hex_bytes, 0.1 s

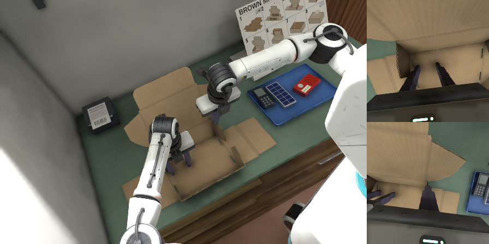R 1 735 517, -10 98 18, 89 1 45, 0. L -136 818 380, 0 100 0, 90 0 44, 53. Base. Camera 833, -12 81 57, 99 15 0

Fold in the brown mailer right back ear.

79A7FE7FF800800800FFD80080080080080080094D800800800
